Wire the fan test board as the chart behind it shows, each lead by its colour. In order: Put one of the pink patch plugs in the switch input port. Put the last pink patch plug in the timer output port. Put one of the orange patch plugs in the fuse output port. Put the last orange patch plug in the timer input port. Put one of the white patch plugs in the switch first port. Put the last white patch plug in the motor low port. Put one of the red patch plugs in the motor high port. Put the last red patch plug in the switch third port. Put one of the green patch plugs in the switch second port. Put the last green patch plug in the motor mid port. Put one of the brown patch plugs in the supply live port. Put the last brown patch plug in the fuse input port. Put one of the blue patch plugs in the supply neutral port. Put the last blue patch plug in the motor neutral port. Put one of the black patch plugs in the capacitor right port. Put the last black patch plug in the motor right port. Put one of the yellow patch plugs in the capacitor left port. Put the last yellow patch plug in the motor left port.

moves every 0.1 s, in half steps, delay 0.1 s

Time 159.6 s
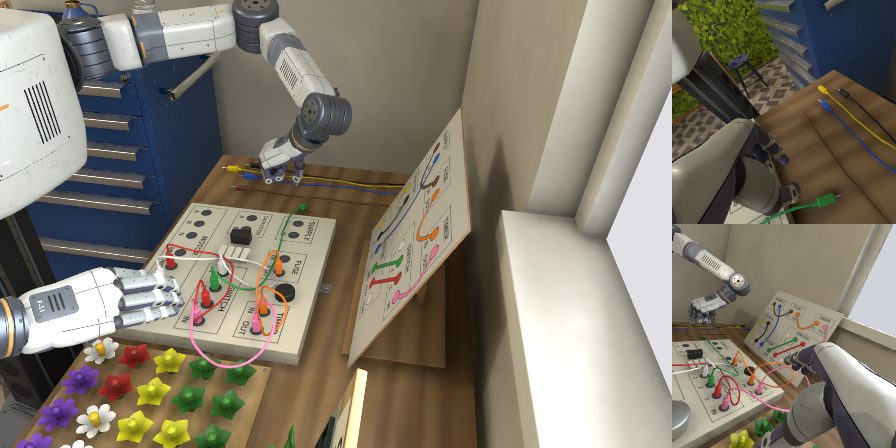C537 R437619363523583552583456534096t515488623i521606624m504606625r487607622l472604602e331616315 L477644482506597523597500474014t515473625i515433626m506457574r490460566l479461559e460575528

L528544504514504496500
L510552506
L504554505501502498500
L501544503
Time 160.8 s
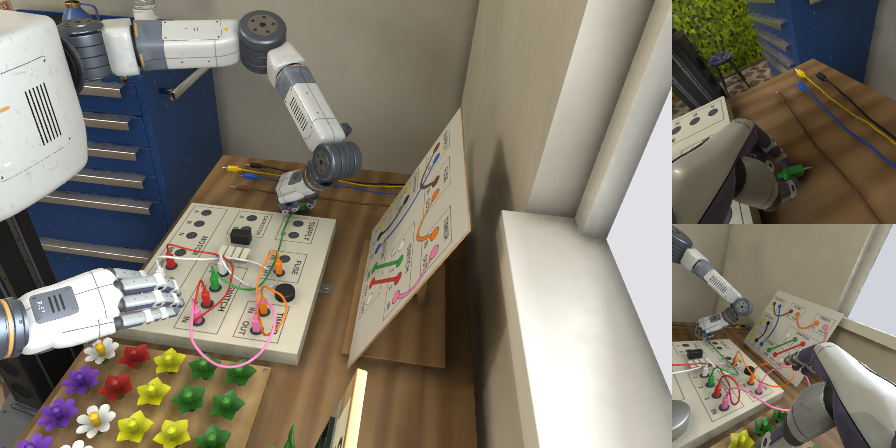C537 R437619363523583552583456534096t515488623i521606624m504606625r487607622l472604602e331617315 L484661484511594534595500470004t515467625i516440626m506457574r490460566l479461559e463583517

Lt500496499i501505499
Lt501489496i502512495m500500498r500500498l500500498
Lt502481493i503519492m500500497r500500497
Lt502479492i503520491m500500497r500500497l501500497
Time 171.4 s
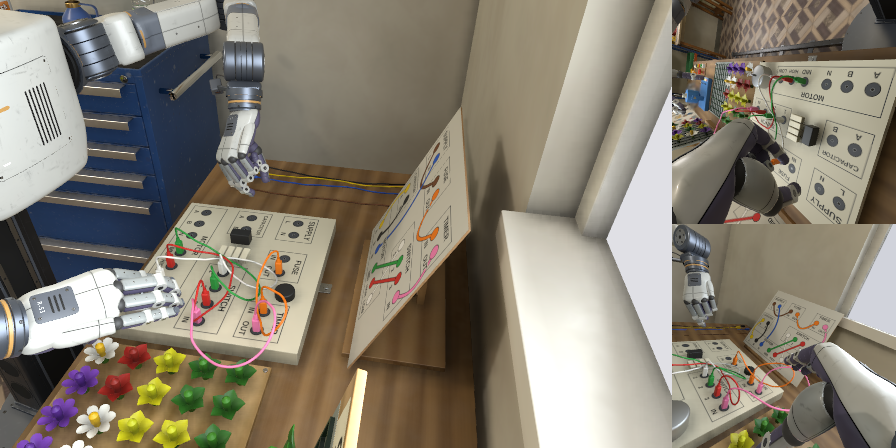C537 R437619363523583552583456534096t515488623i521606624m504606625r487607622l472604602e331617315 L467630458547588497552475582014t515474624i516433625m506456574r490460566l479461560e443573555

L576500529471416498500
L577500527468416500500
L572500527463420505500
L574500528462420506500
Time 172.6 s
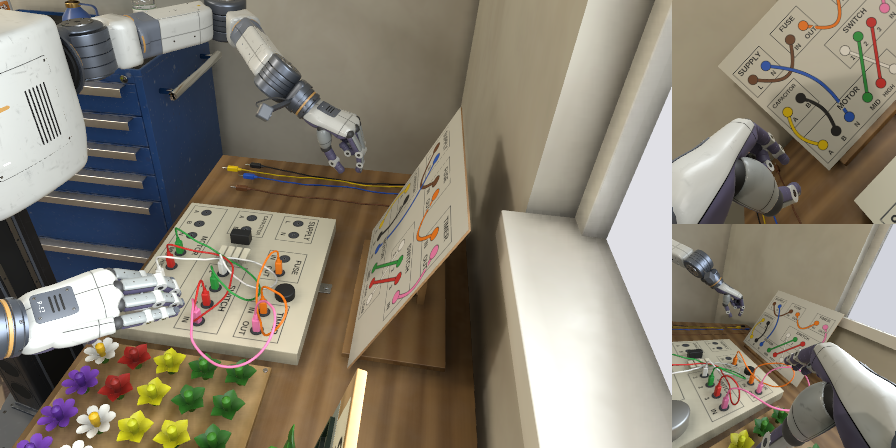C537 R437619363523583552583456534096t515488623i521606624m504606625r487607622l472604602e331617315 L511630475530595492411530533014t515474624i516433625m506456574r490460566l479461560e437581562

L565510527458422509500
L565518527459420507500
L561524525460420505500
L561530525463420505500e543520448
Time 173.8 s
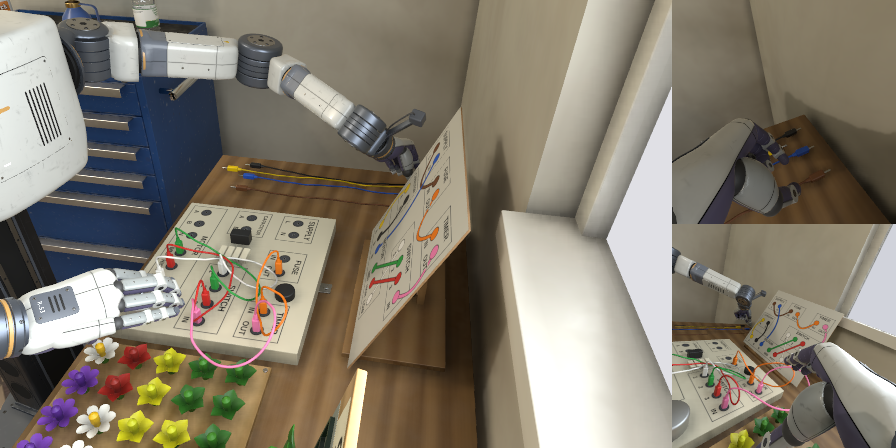C537 R437619363523583552583456534096t515488623i521606624m504606625r487607622l472604602e331617314 L549648489550586490479501402014t515473624i516433625m506456574r490460566l479461560e459596527

L516538500498492495500
L507524499498498495500
L503510499
hold
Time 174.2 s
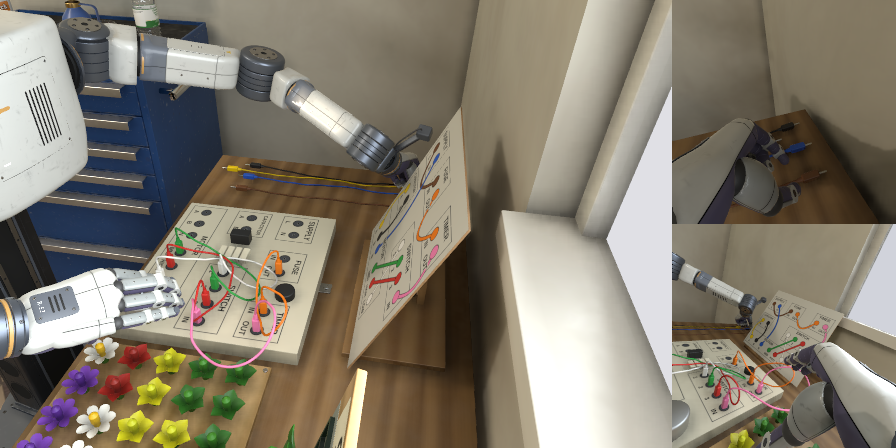C537 R437619363523583552583456534096t515488623i521606624m504606625r487607622l472604602e331617314 L552655489554584491484500401014t515473624i516433625m506456574r490460566l479461560e460600521

L500500500
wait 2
L507506499499500497500e504496493
L514510496498500492500
L522518494497500485500
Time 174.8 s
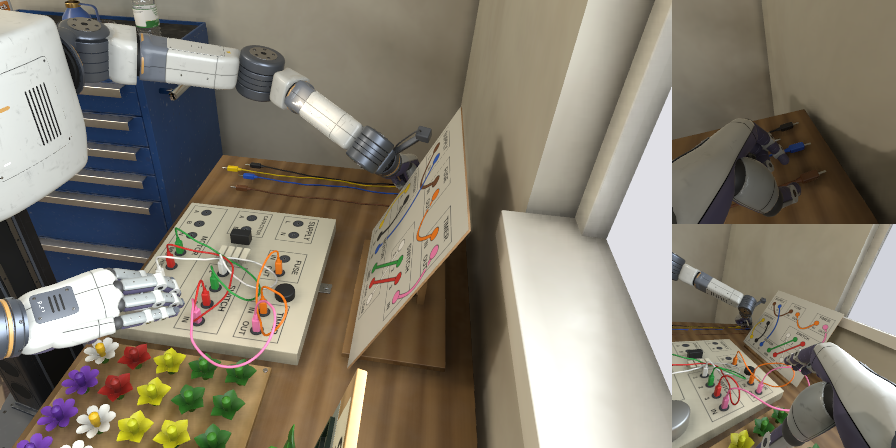C537 R437619363523583552583456534096t515488623i521606624m504606625r487607622l472604602e331617315 L553656489555583491484500401014t515473624i516433625m506456574r490460566l479461560e460600521

L525526493497500480500
L522530494498500483500
L515524497499500490500
L508516498
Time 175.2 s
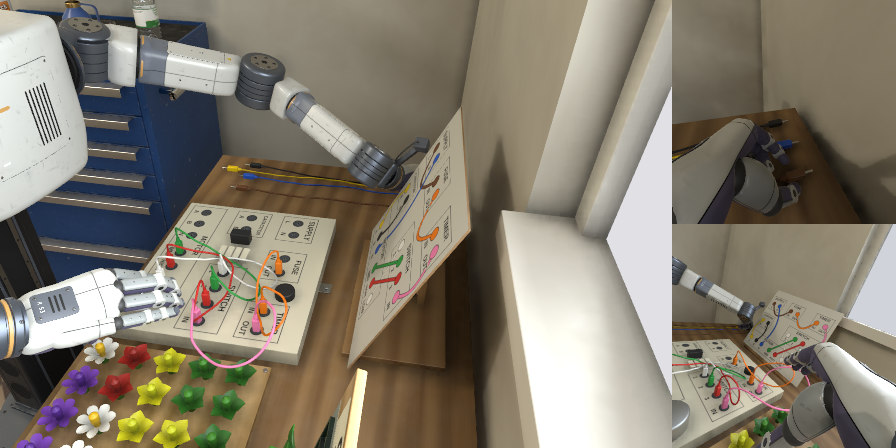C537 R437619363523583552583456534096t515488623i521606624m504606625r487607622l472604602e331617315 L558660487564576489484500401014t515473624i516433625m506456574r490460566l479461560e461603518

L503510499499500497500t500495500i500505500
L501506498
L500506500t500495500i500505500
Lt499496500i500505500
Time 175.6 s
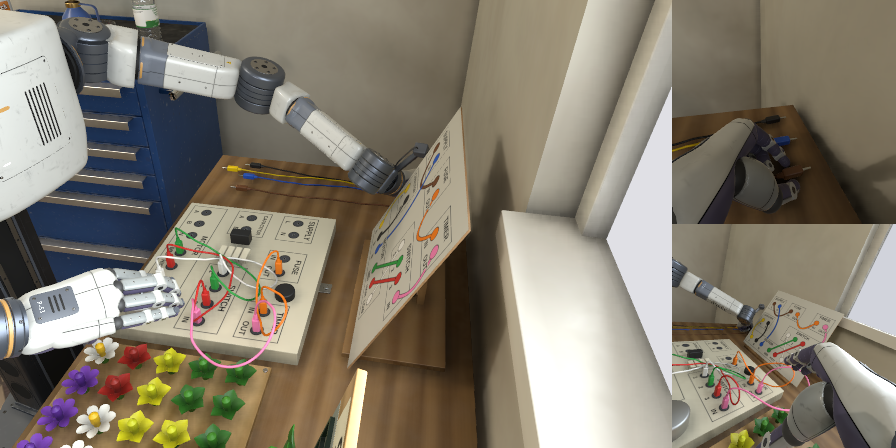C537 R437619363523583552583456534096t515488623i521606624m504606625r487607622l472604602e331617315 L558662487565575489484500401008t516469624i516437625m506456574r490460566l479461560e460605516

L499504502t499496500i500505500
Lt499495500i500505500
Lt499495500i501506500
Lt499498499i501502499
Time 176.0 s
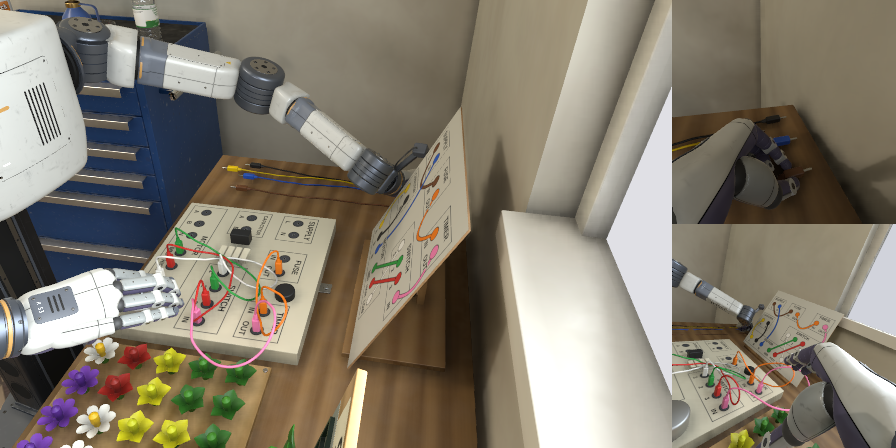C537 R437619363523583552583456534096t515488623i521606624m504606625r487607622l472604602e331617315 L558662487565575489484500401003t516467625i516442626m506456574r490460566l479461560e460605516

Lt499491497i501509497m500500499r500500499l500500499
Lt500483494i502515494m500500497r500500497l500500497
L500500500t501474489i504523489
L500494500501500503500t502470486i506528485m500500497r500500497l501500497
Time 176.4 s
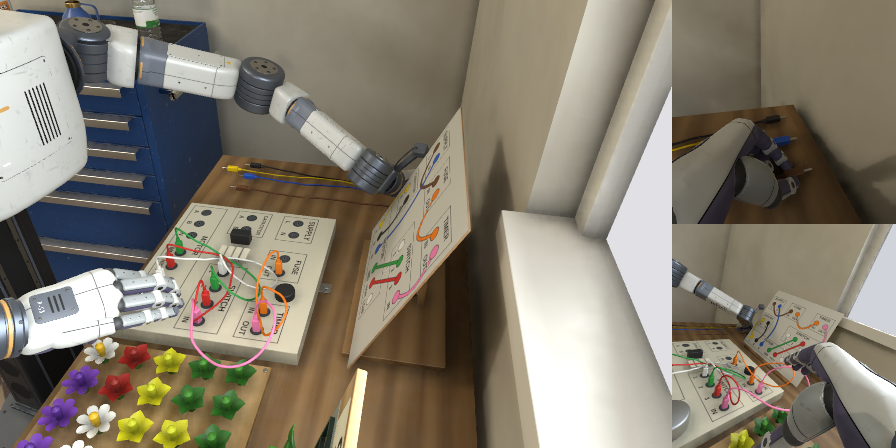C537 R437619363523583552583456534096t515488623i521606624m504606625r487607622l472604602e331617315 L558663487565575489484500401000t517465624i516444625m506456572r490460564l479461558e460605516

L497480501502500508500t502474488i505525487m500500497r500500497
L490460501503502515500t501483493i503518492m500500497l501499498
L480446503503508523500t500487496i502513495m500500497r500500497l500499498
L471438507507516532500t501487496m500500497l500500498e497454537
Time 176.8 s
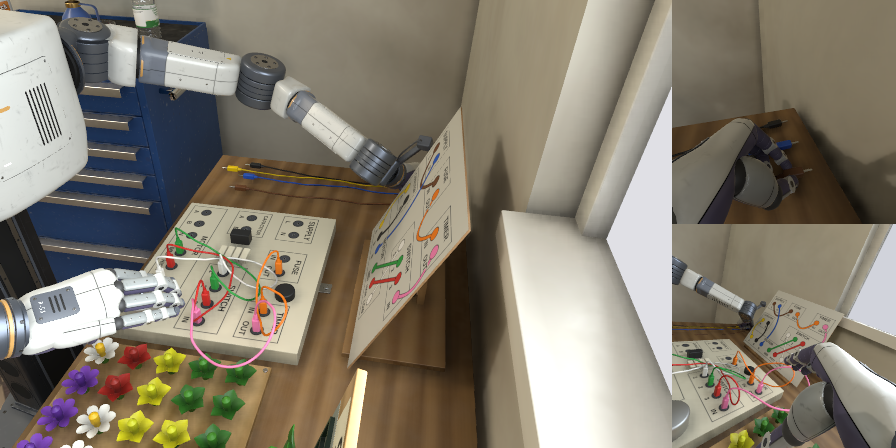C537 R437619363523583552583456534096t515488623i521606624m504606625r487607622l472604602e331617315 L557658487559580490483500402000t516465624i517443625m506456569r490460561l479460555e461603517

L463444509511532538500m500500497r500499497l500500498e497448546
L457454511513548542500t502484495i503515495m500500497l500499498
L454470513513562542500t502481493i503517493m500500497r500499498
L452478512512572539500t501486496i502513495m500500497r500499498l500499499
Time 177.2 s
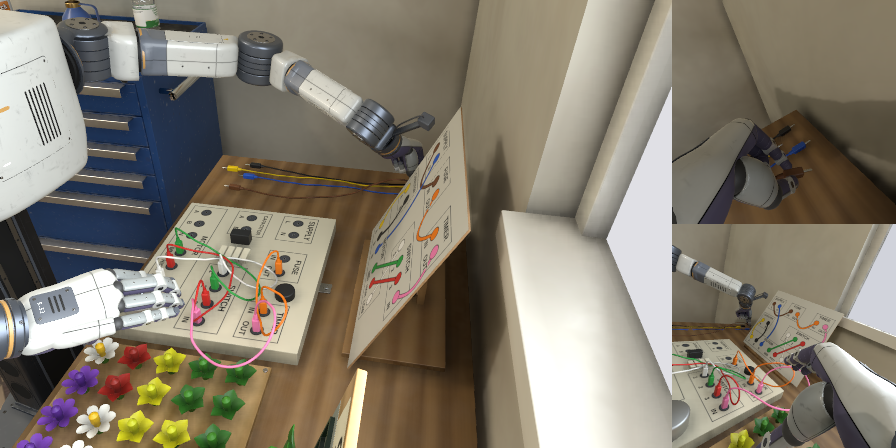C537 R437619363523583552583456534096t515488623i521606624m504606625r487607622l472604602e331617315 L548648489533593485458500409000t516465624i517443626m506456565r490459558l479459552e460594527

L450486511510578535500t501487496m500499498l500499499
L449488508510582531500r500499499
L449488508510584526500t502485495i503515494r500498499e469480556
L448488507512584520500t501486495i502513495e469478551
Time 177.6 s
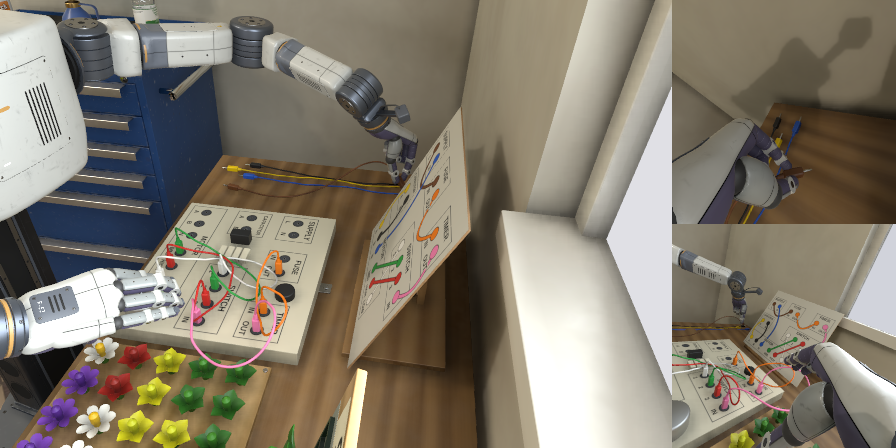C537 R437619363523583552583456534096t515488623i521606624m504606625r487607622l472604602e331617315 L536645491501599483418491444001t516465624i516443625m506455563r490458556l478458551e454589540

L446488506510586515500t502485495i503515494
L443488503509586512500t502486495i502513495
L445486496508586507500t502483494i503517493
L445484488507586504500t502485495i502515494
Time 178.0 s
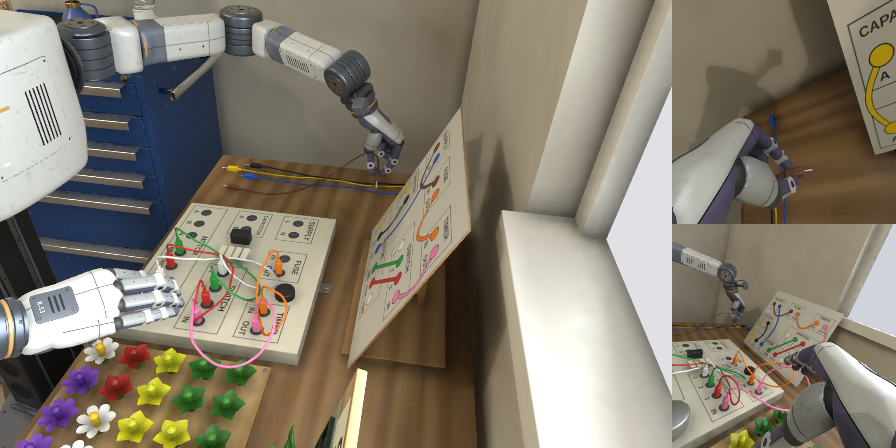C537 R437619363523583552583456534096t515488623i521606624m504606625r487607622l472604602e331617315 L524642493484599496401484500001t516465624i517443625m506455563r490457556l478458551e447586550

L445482479505586498500t501487496i501514495
L447480472504588493500i501514495
L444480469502586485500t502484494i503517493
L444480469500584479500t502480492i504520491e474494527
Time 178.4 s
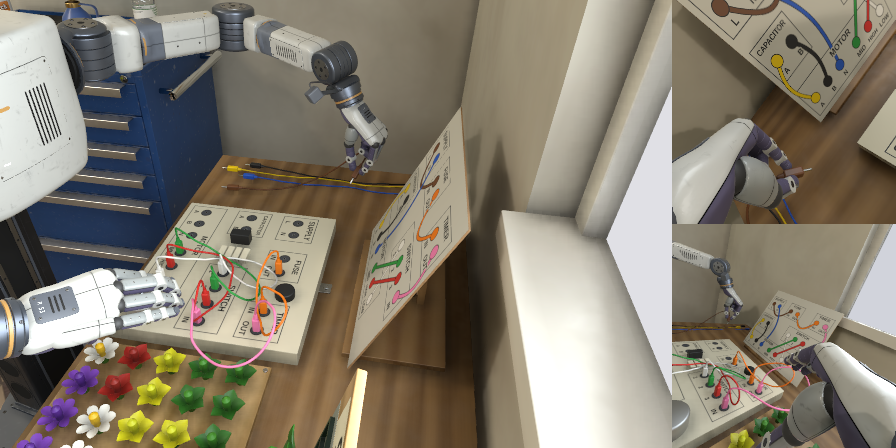C537 R437619363523583552583456534096t515488623i521606624m504606625r487607622l472604602e331617315 L514638488489599508418486556001t516465624i516443626m506455563r490457556l478458551e442586556

L441480467499584477500t503477491i504522490e471494527
L441478467498582471500t503475489i504525488e468498528
L438480468496580466500t503472487i505527486e466500529
L437482469495576460500t504471486i506528485e463498530
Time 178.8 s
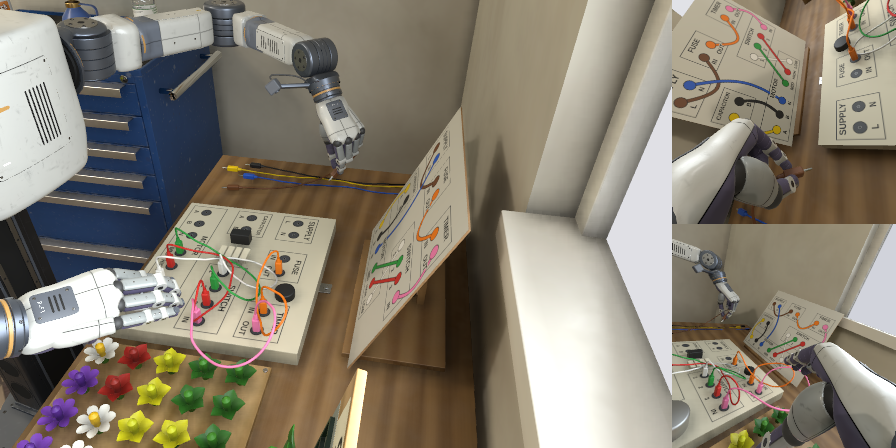C537 R437619363523583552583456534096t515488623i521606624m504606625r487607622l472604602e331617315 L502634482513599508461498592000t517464624i516444625m506455563r490457556l478458551e436585562

L436486467493574455500t503471487
L440492464492570449500
L442504461492566445500
L446516458493560443500
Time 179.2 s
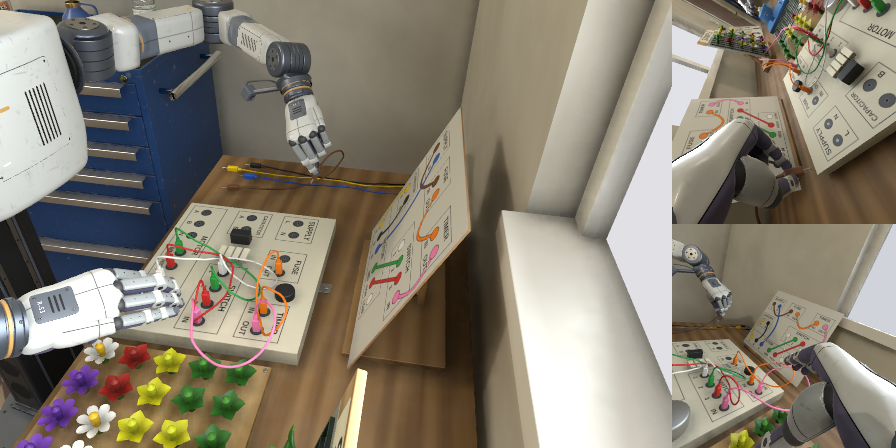C537 R437619363523583552583456534096t515488623i521606624m504606625r487607622l472604602e331617315 L491631474544589489512507599000t517464624i516444625m506455563r490457556l478458551e428585568

L454530460493552448500
L466544467492540457500
L477554476494526469500t503474489i505526487
L485558487496514482500t502482493i503518492l500500499
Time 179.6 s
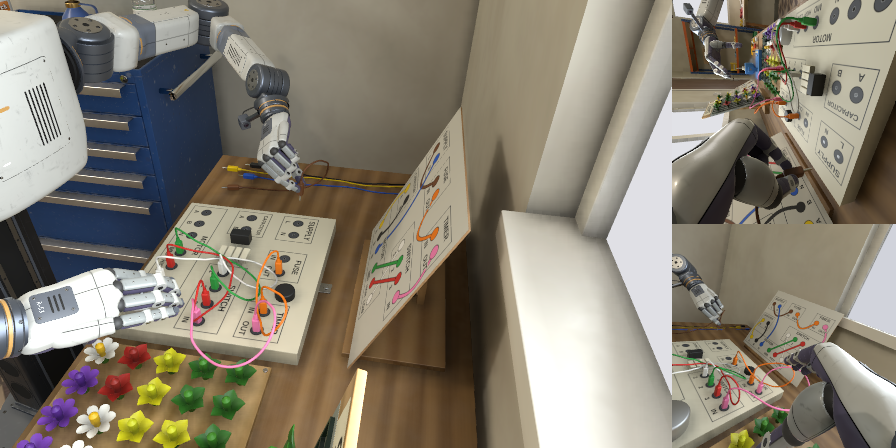C537 R437619363523583552583456534096t515488623i521606624m504606625r487607622l472604602e331617315 L483637465564569466545502589000t517464624i516444625m506455563r490457556l478458551e424587571

L494546494499506493500t501487496i502513495
L498532499
L500518500500502500500t501487496
L500508500l500500501
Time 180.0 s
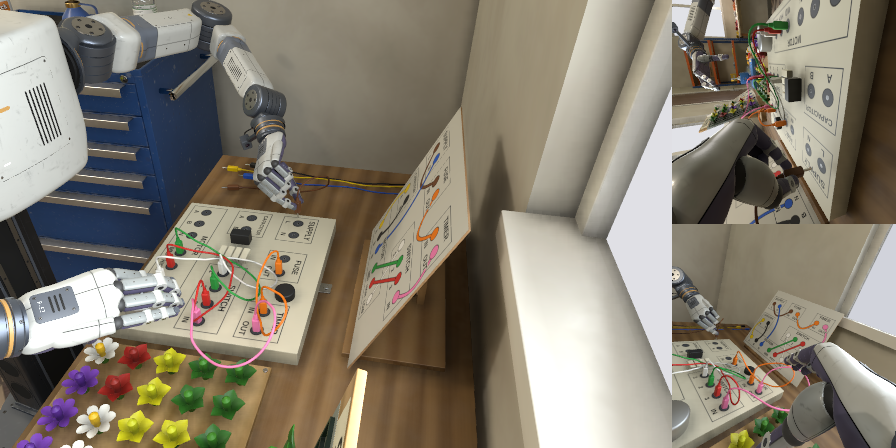C537 R437619363523583552583456534096t515488623i521606624m504606625r487607622l472604602e331617315 L482645464566565463549500587001t517465624i516443625m506455563r490457556l478458550e424589570

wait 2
L500500500
hold
L500506500
L500512500499498497500
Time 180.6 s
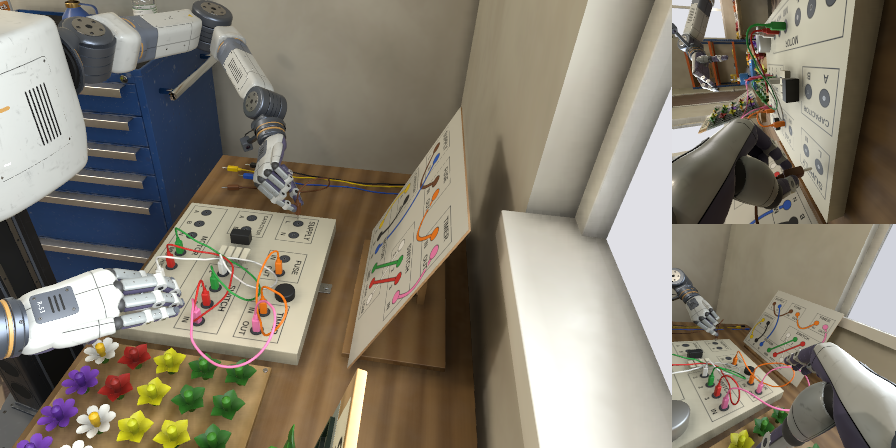C537 R437619363523583552583456534096t515488623i521606624m504606625r487607622l472604602e331617315 L482646464566565462550500587001t517465624i516443625m506455563r490457556l478458551e425590570

L500514500
L500512500
L500510500
L500510500
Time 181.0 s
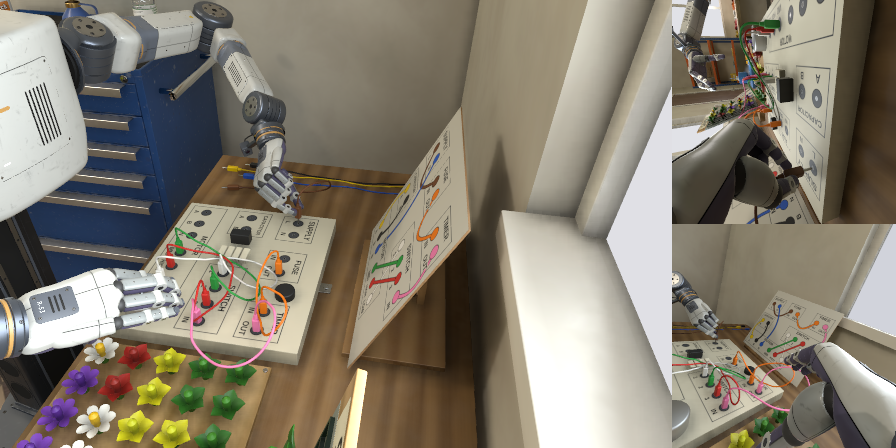C537 R437619363523583552583456534096t515488623i521606624m504606625r487607622l472604602e331617315 L482649464567564463549500587001t517465624i516443625m506455563r490457556l478458551e425590570

hold
hold
L500502500
hold
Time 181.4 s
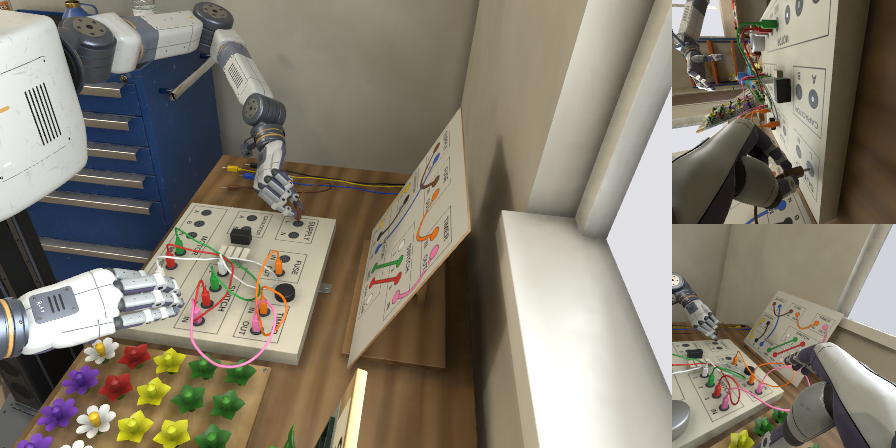C537 R437619363523583552583456534096t515488623i521606624m504606625r487607622l472604602e331617315 L482650464567564463549500587001t516465624i516443625m506455563r490457556l478458551e425591570

hold
L502506501499500502500t502482493i503518492l501500500
L501510503496500503500t502479492i504521491
L501514503493500505500t503476490i505524489
L500516504489500508500t504474488i505526487
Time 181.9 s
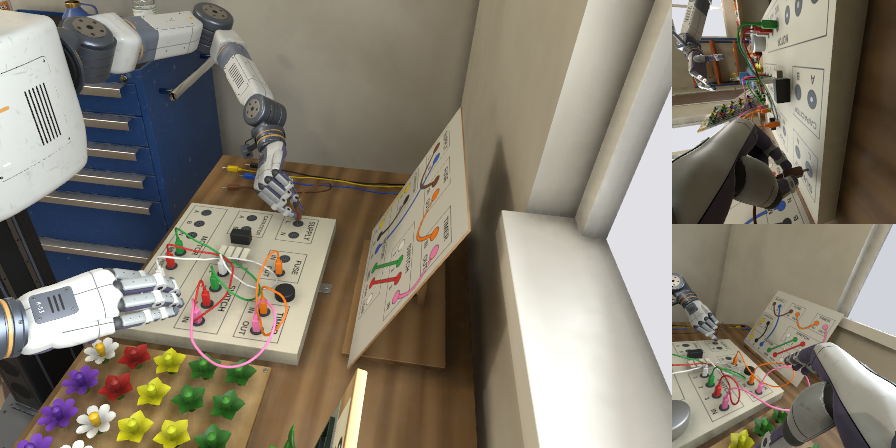C537 R437619363523583552583456534096t515488623i521606624m504606625r487607622l472604602e331617315 L482650464566564462549502587000t516464624i516443625m506455563r490457556l478458551e425591570

L503516504485500510500t504471487i506529485
L503516504485500510500t505472487
L503514502490500506500
hold
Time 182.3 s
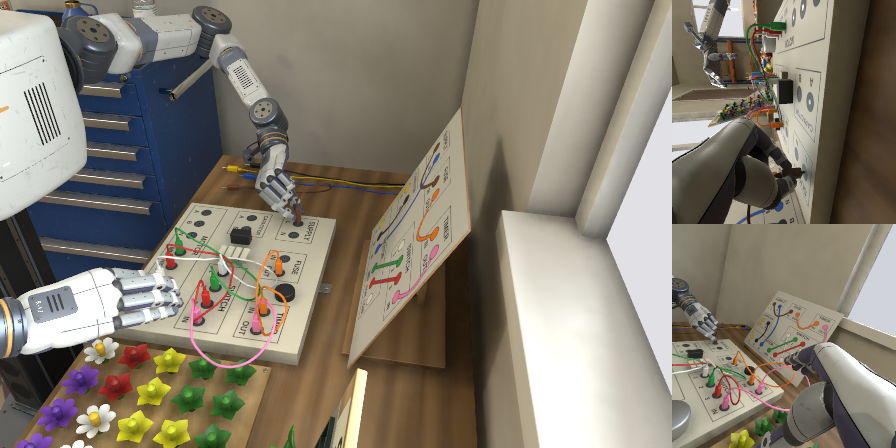C537 R437619363523583552583456534096t515488623i521606624m504606625r487607622l472604602e331617315 L481652465563564455549513587000t514463624i516443625m506455563r490457556l478458551e424593570

hold
L503510499
hold
L503508499t504486495i503515494
L500502500500500500500t500499500i500501500
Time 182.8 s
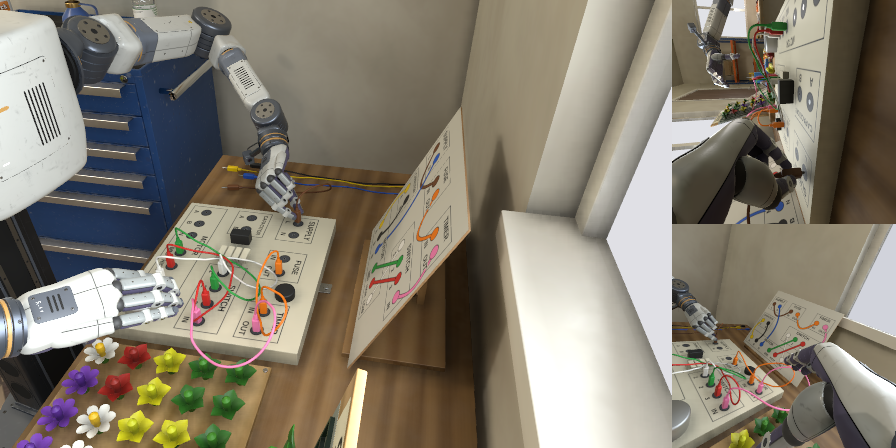C537 R437619363523583552583456534096t515488623i521606624m504606625r487607622l472604602e331617315 L481652465563563455549513586000t514463624i516443625m506455563r490457556l478458551e423594570

L502496501t500502500i500498500
L504490500502500505500t500504500i499496500
L506484497500500509500
L506478497500500509500
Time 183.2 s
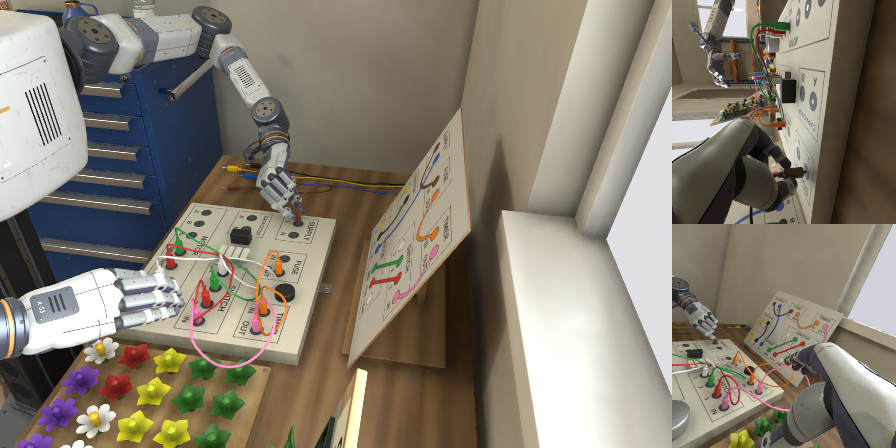C537 R437619363523583552583456534096t515488623i521606624m504606625r487607622l472604602e331617314 L482650465561565455548514586005t514467624i516439626m506455563r490457556l478458551e423593570

L505482496500502509500t501498500i500503499m500502511r500503510l501503509e508488498
L504488497501502507500t502491498i501510497m500502510r500503509l501502507
Lt501499500i500503499m500501509r500502508l500501507
L500502500t501493498i501507498m500499501r500500501l500500501
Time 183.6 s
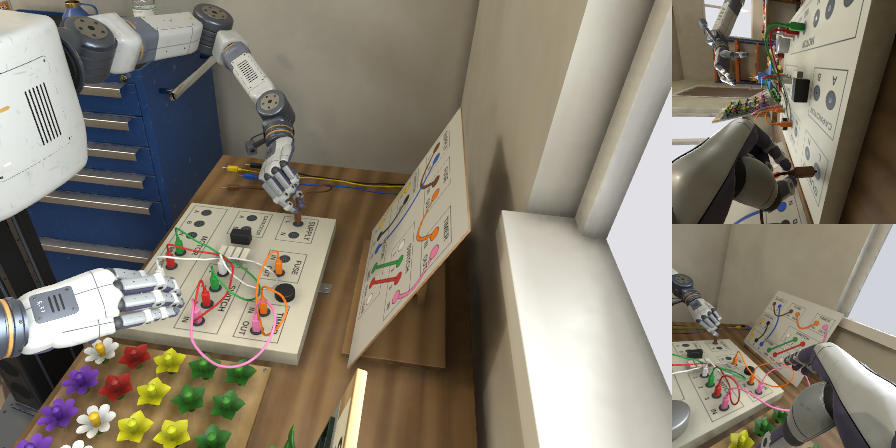C537 R437619363523583552583456534096t515488623i521606624m504606625r487607622l472604602e331617315 L483647464557568454548517586000t515463623i516444624m506457572r490460564l479461558e425592570

L500504500t502490497i502510497m500500497r500500497l500500497
L500504500t501493498i501506498l501500497
L499504502t501494498i501506498m500500497r500500497l501499497
L501506503t501491497i501508497m500500497r500500497l501499498
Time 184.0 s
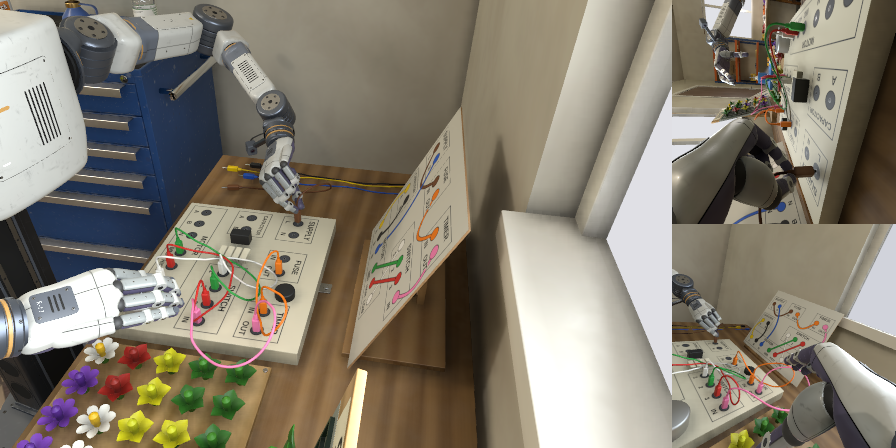C537 R437619363523583552583456534096t515488623i521606624m504606625r487607622l472604602e331617315 L483648464557568454548517586000t515462623i517445624m507457570r490460562l479461556e425592569

L501508503t502490497i502511496m500500497l500500498
L501510503t502488496i502513495m500500497r500500497l500500498
L501514503t503486495i503515494m500500497l500500498
L501516503t503486495m500500497r500499498l500499498
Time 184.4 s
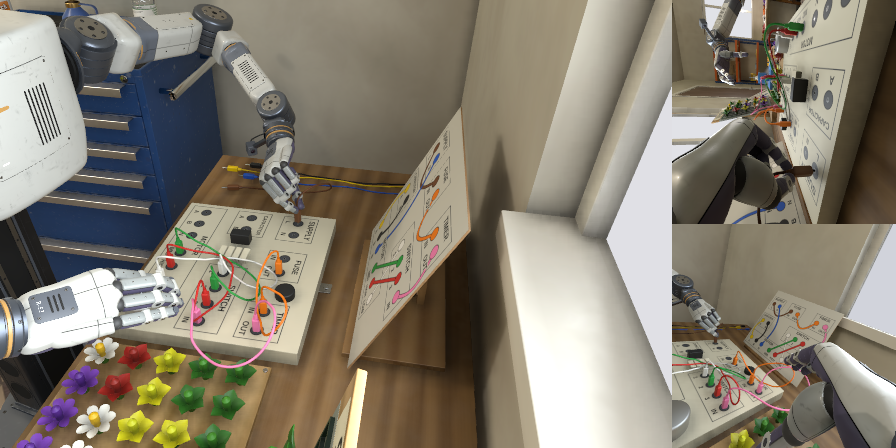C537 R437619363523583552583456534096t515488623i521606624m504606625r487607622l472604602e331617315 L483648464558568454548517586000t513461622i516445624m507456566r491460559l479460553e425592570

L502518505i503516493
L502522505m500499498r499499499l500499499
L503524506
L503522506
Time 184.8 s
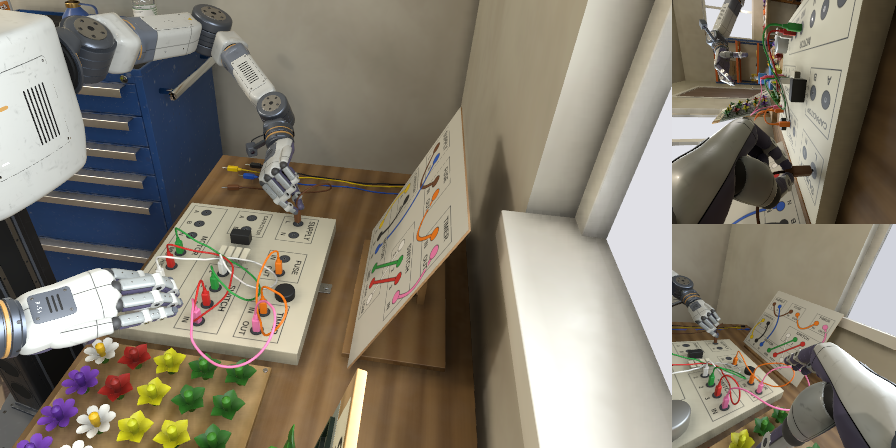C537 R437619363523583552583456534096t515488623i521606624m504606625r487607622l472604602e331617315 L482649465558567454549517586000t512459622i516444624m507456563r490459557l479459552e424592570

L503522506t505487495r500499499l500499499
hold
L502518505
L501518503i503518493r500498499
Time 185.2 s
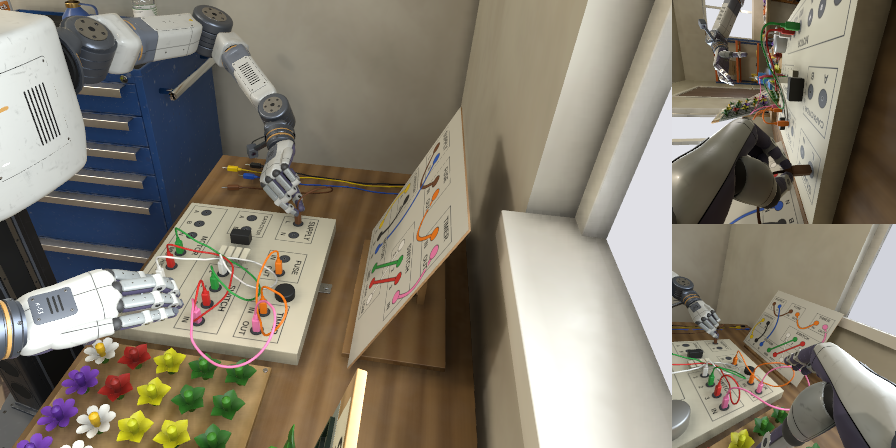C537 R437619363523583552583456534096t515488623i521606624m504606625r487607622l472604602e331617315 L483649465558567454549517586000t512459622i516443625m507455563r490458556l478458551e425593569

L499516502
hold
hold
hold
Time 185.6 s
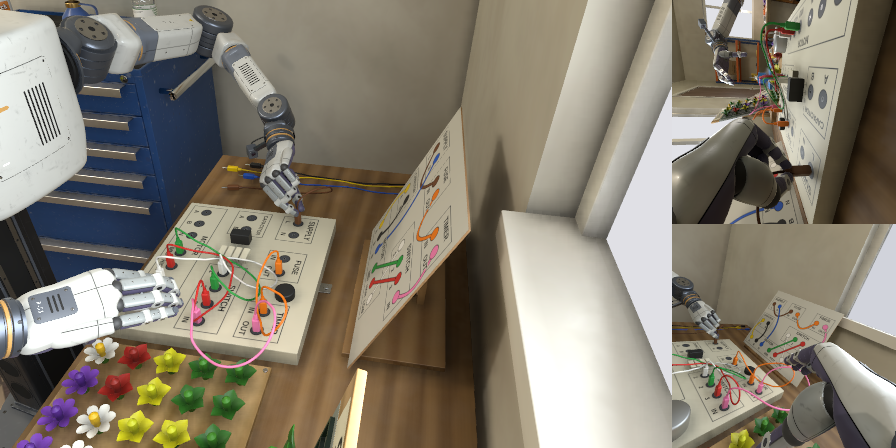C537 R437619363523583552583456534096t515488623i521606624m504606625r487607622l472604602e331617315 L483650464558567454548517586000t512459622i516444625m507455563r490457556l478458551e425593569

hold
L501512503t504493497i502512495m500500502r500501502l500501501
L501506503t503503501i500501499m500500504r500502506l501502505
L498498503t503511502i499493500m500500507r500501506l501503506
L495484504504500505500t503514502i499489501m500501505r500501504l501502506
L492464507507500508500t502513502i499490501m500500503r500500502l500501504
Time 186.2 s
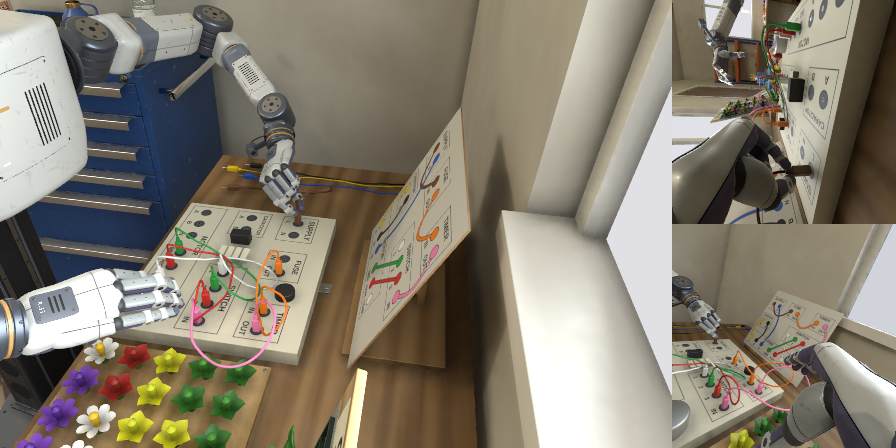C537 R437619363523583552583456534096t515488623i521606624m504606625r487607622l472604602e331617315 L482649465557568454548517586003t514466623i516439625m507456569r490458561l479461556e425593570

L487444515511500518500t500506501i499495501m499500502r500500502l500500502
L483434527517502530500t500501500i500499500m499500502l500500502
L478434543524502548500i500501500m500500502r500500502
L474438559531502563500m500500502
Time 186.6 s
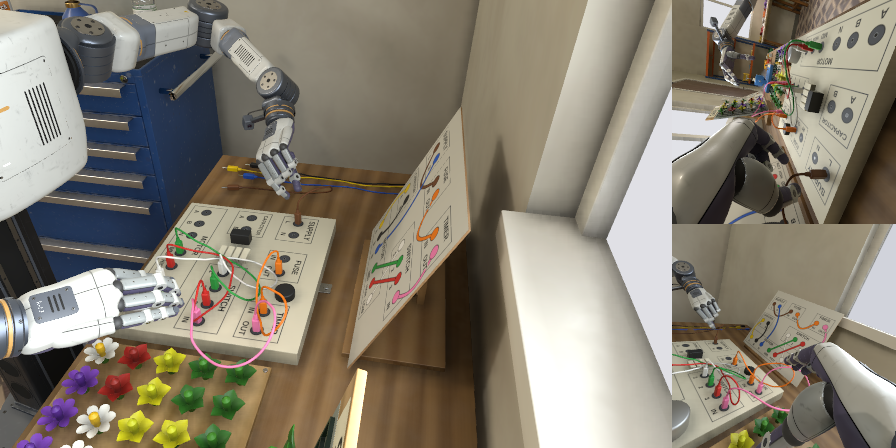C537 R437619363523583552583456534096t515488623i521606624m504606625r487607622l472604602e331617315 L479638469545580461547516587015t515474624i515432626m506456571r490459564l479461559e423588571

L470454575539502574500m500500502r500501501
L467472583543502579500m500500502r500501501
L465500586547498579500
L466526582549498576500e536504477
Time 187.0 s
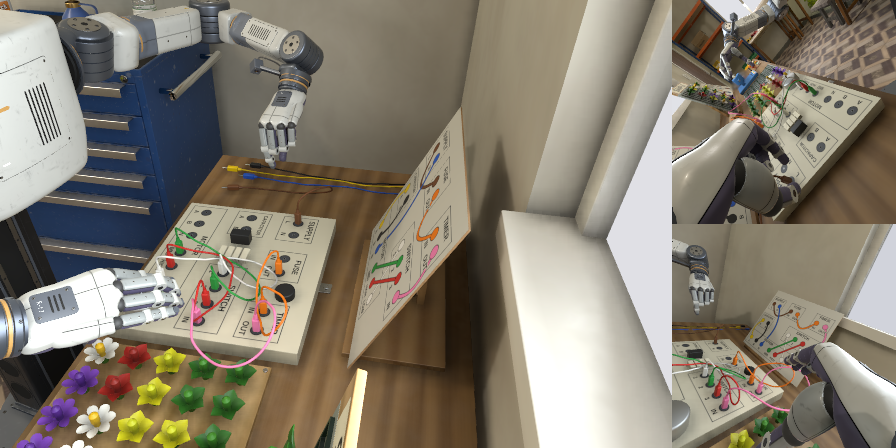C537 R437619363523583552583456534096t515488623i521606624m504606625r487607622l472604602e331617315 L471631485498599486539514591014t515473624i515433626m506456574r490459565l479461560e426586569

L468550569545498567500r500500501e538508473
L472562553538500556500
L475568536528500541500
L479562521517500523500
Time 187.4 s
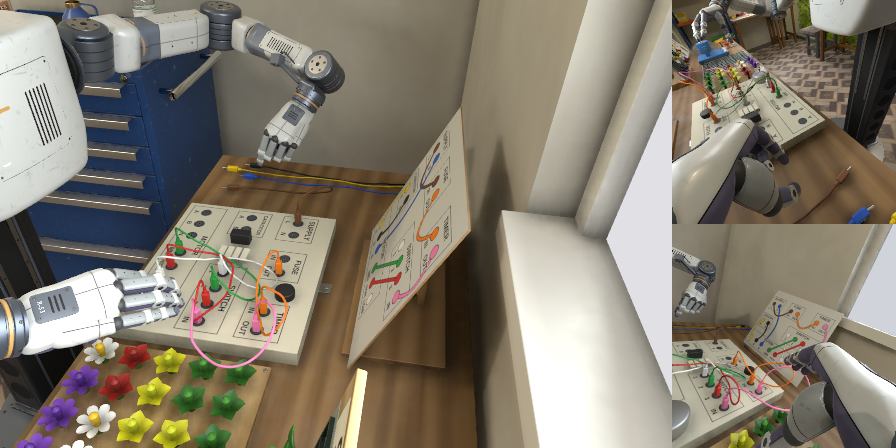C537 R437619363523583552583456534096t515488623i521606624m504606625r487607622l472604602e331617315 L463641500456589514534502594014t515473624i515433626m506456574r490460566l479461560e432588565

L485546510509500512500
L491528504
L497514501
L498506499500500500500
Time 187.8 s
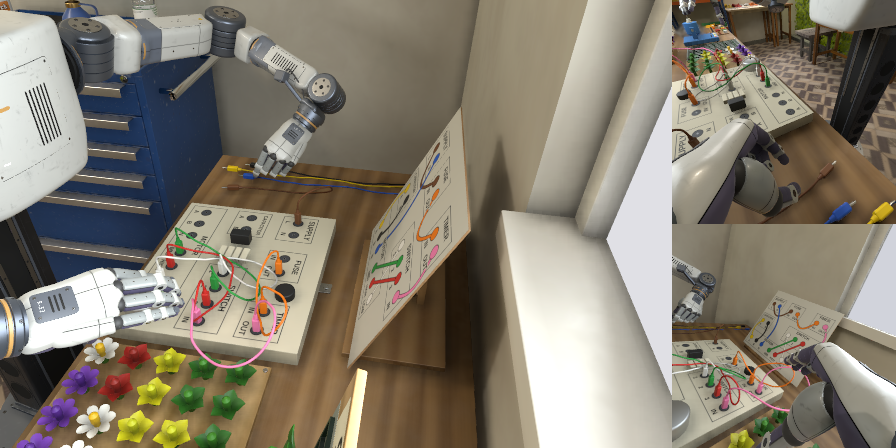C537 R437619363523583552583456534096t515488623i521606624m504606625r487607622l472604602e331617314 L460649502449584519534500594014t515473624i515433626m506456574r490460566l479461560e434591563

hold
L500500500
hold
L496500503499496502500
L484502507500486504500
L467506514501472510500
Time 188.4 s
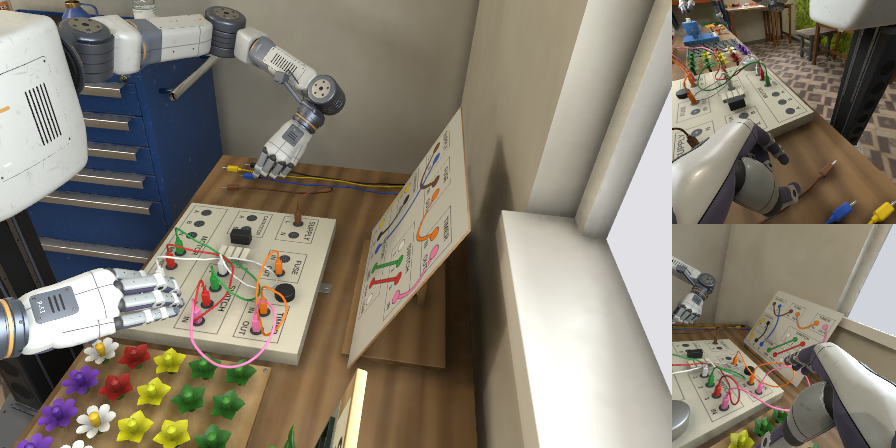C537 R437619363523583552583456534096t515488623i521606624m504606625r487607622l472604602e331617314 L460649502449584518533500594014t515473624i515433626m506456574r490460566l479461560e434591563

L448510524502456517500
L441518527501450519500
L449526522501458514500
L464536512501472510500
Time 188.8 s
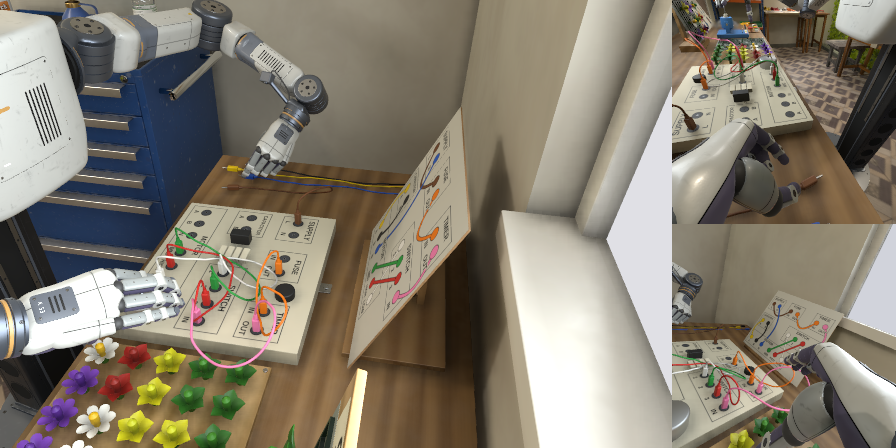C537 R437619363523583552583456534096t515488623i521606624m504606625r487607622l472604602e331617315 L451651505438578504507501600014t515473624i515433626m506456574r490460566l479461560e423588571

L479542504
L488540500
L493534501
L497524501
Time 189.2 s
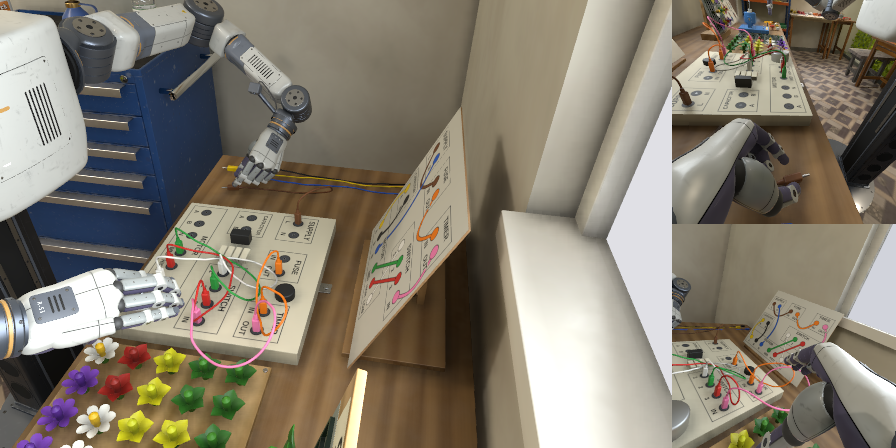C537 R437619363523583552583456534096t515488623i521606624m504606625r487607622l472604602e331617315 L445658507434575497495500600014t515473624i515433626m506456574r490460566l479461560e419588573

L498516499
Lt499496500i500506500
L500506500
L500504500t500496500i501506500
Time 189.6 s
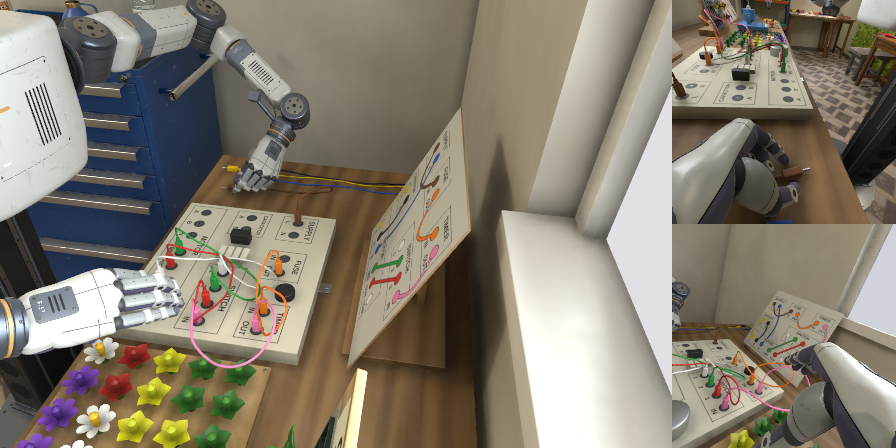C537 R437619363523583552583456534096t515488623i521606624m504606625r487607622l472604602e331617315 L444662507434575497495500600013t515473624i515434626m506456574r490460566l479461560e420589573

L500504500t500496500i501506500
Li501506500
Lt499496500i500506500
Lt499495500i501507500
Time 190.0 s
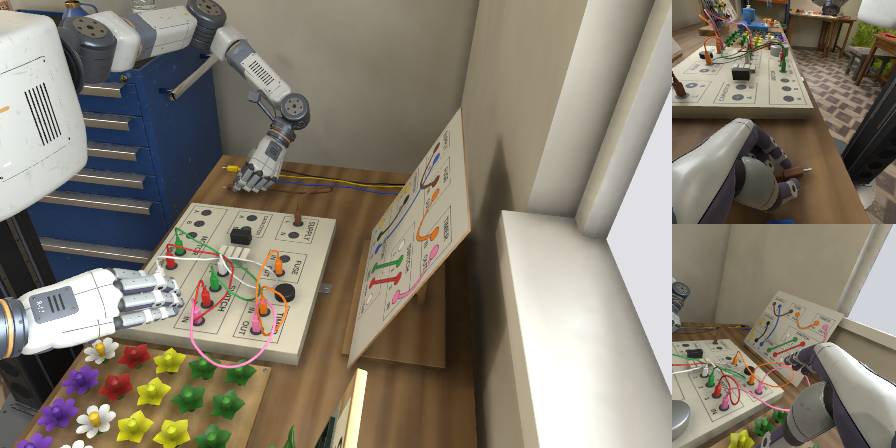C537 R437619363523583552583456534096t515488623i521606624m504606625r487607622l472604602e331617315 L445662507434575497495500600005t516468624i516441626m506456574r490460566l479461560e420589573

Lt499497500i500504500
Lt499492497i501509496m500500499r500500499l500500499
Lt500484494i503517492m500500497r500500497l501500497
L500498500t501474489i505526486
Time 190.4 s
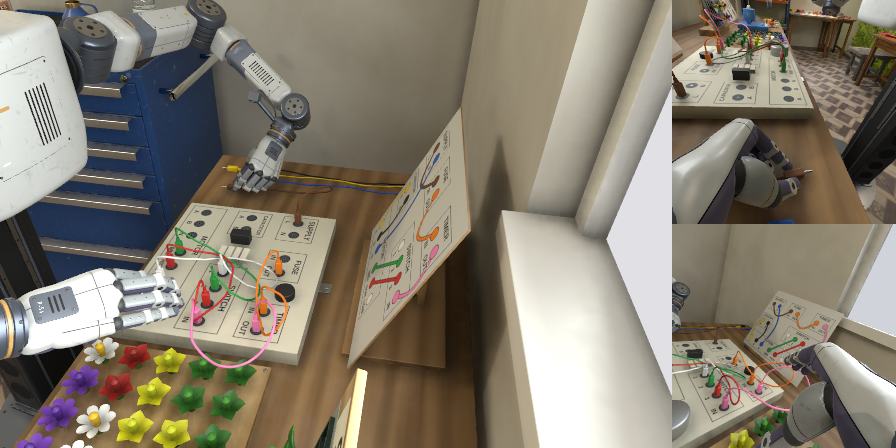C537 R437619363523583552583456534096t515488623i521606624m504606625r487607622l472604602e331617315 L445662507434575497495500600002t516467625i516444627m506456574r490460566l479461560e420589573

L502490501500500496500t502469486i506529484m500500497r500500497l501500497
L507470499500500488500t502473489i504526487m500500497r500500497l501500497
L513452498498502483500t502481493i503519492m500500497
L520432488494508474500t501486496i502514495m500500497r500500497l500500498
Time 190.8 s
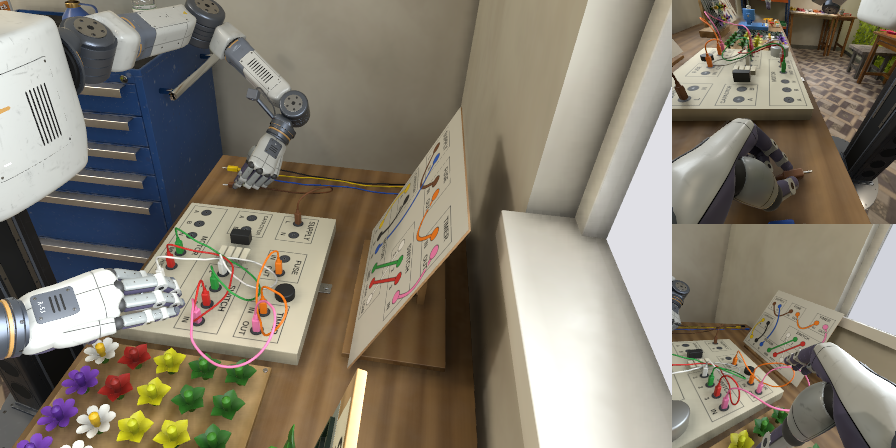C537 R437619363523583552583456534096t515488623i521606624m504606625r487607622l472604602e331617315 L445660507437578497495500600000t515466624i517446625m506456570r490460562l479461556e418587574

L526420478489518466500m500500497l500500498
L530410459479532460500t502487496m500500497r500500497l500500498
L531412444471544458500t502486495m500500497l500499498
L533420429466554458500
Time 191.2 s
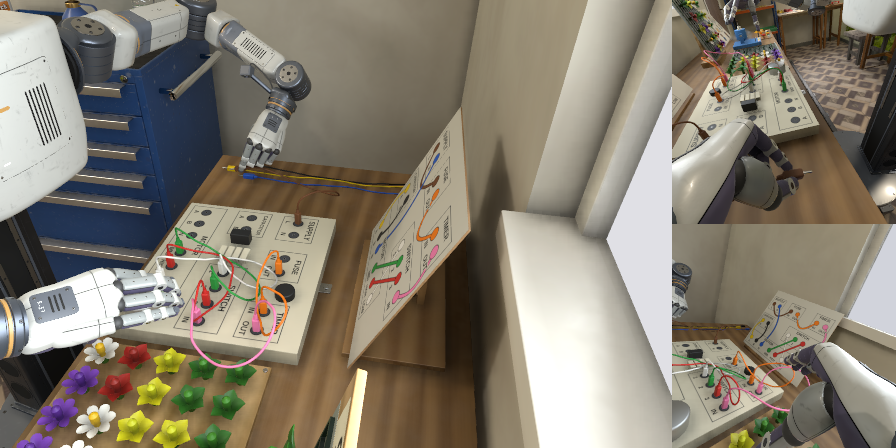C537 R437619363523583552583456534096t515488623i521606624m504606625r487607622l472604602e331617315 L451645502455589496509508599001t515467624i516445626m506456566r491460559l479461553e416584575

L532432419461560460500t502483494i503518493m500499498r499499499e565510465
L535446409458562460500t502485495i503516494m500499498r499499499l500499499e577512453
L538458404455562461500t502483494i503518492e582516443
L540472401455562461500t502480493i504520491r500499499l500499499e581520438
